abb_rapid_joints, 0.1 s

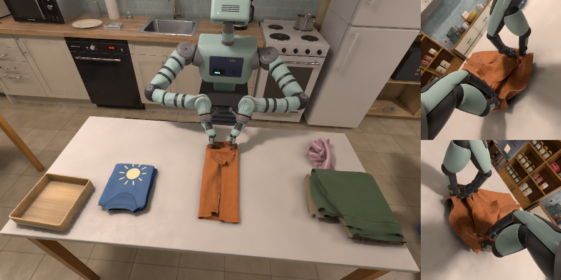R joints 67 43 -58 110 60 -86 82, 538 -46 849, 8 3 -100, 92 37 9, 1, tips 13 35 103, 17 49 104, 4 49 104. L joints 66 46 -58 114 60 -87 85, 529 62 849, 8 -3 -100, -94 34 -9, 0, tips 14 -37 102, 17 -47 105, 3 -44 103. Torso joints 187. Base. Camera 1299 -9 1610, -72 -4 -70, -8 100 2
T_ROB_R: MoveAbsJ [67.2,42.9,-58.3,110.4,59.9,-85.5,81.7], vmax, fine, tool0;
T_ROB_R: g_MoveTo 1.0;
T_ROB_R: Set_thumb [12.8,35.3,102.8];
T_ROB_R: Set_index [16.6,48.8,104.5];
T_ROB_R: Set_middle [4.0,48.9,104.1];
T_ROB_L: MoveAbsJ [66.1,45.9,-58.4,114.1,59.8,-86.9,85.4], vmax, fine, tool0;
T_ROB_L: g_MoveTo 0.0;
T_ROB_L: Set_thumb [14.4,-37.0,102.3];
T_ROB_L: Set_index [16.9,-47.4,104.9];
T_ROB_L: Set_middle [3.4,-44.1,103.2];
Set_torso [187.5];
Set_base [0.0,0.0,0.0];

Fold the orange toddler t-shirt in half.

T_ROB_R: MoveAbsJ [68.7,43.3,-57.6,110.4,62.3,-86.6,81.6], vmax, fine, tool0;
T_ROB_R: g_MoveTo 0.0;
T_ROB_R: Set_thumb [17.1,62.8,87.1];
T_ROB_R: Set_index [16.6,29.0,95.1];
T_ROB_R: Set_middle [3.4,40.2,100.0];
T_ROB_L: MoveAbsJ [67.7,46.3,-57.6,114.2,62.4,-88.1,85.4], vmax, fine, tool0;
T_ROB_L: Set_thumb [17.4,-63.9,86.3];
T_ROB_L: Set_index [16.5,-26.3,94.5];
T_ROB_L: Set_middle [4.0,-37.5,99.5];
